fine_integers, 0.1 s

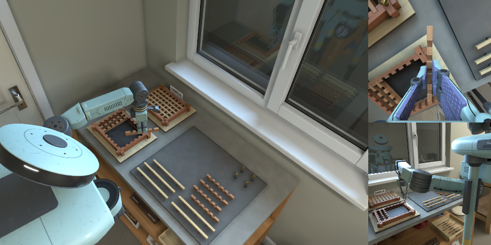R 574 341 106, -1 -1 -100, -40 -91 1, 9. Base. Camera 141 -542 1250, 41 52 -75, 81 -58 4
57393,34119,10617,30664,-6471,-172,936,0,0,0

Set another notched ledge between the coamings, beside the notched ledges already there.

55472,37688,10614,31144,-3894,-271,0,13,4,0
